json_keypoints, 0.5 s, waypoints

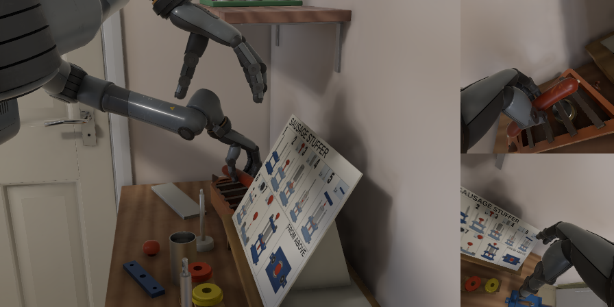R 505 14 440, 0 0 -100, 100 0 0, 96, tips 17 -13 122, 29 106 123, 6 107 125, -18 107 121. L 522 504 118, -1 0 -100, -88 -47 1, 28, tips 17 -24 123, 25 -68 124, 6 -67 124, -14 -65 121. Base. Camera 574 -751 588, -7 95 -31, 100 7 -1
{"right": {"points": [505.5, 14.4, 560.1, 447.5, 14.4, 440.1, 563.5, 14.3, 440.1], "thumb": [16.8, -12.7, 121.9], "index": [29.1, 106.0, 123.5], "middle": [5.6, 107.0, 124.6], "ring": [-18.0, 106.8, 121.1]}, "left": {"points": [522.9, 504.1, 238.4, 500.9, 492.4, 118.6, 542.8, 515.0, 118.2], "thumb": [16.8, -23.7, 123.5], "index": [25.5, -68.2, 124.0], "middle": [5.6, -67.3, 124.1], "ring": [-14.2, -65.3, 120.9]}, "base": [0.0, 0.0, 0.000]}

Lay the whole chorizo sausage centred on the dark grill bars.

{"right": {"points": [505.1, 14.1, 560.1, 447.3, 14.2, 440.0, 563.3, 14.1, 440.1]}, "left": {"points": [519.8, 496.1, 226.4, 506.4, 492.1, 106.1, 536.0, 505.8, 106.8], "thumb": [16.4, -34.0, 121.4], "index": [25.5, -63.3, 122.8], "middle": [5.6, -62.7, 122.5], "ring": [-14.5, -63.6, 120.9]}, "base": [0.0, 0.0, 0.001]}
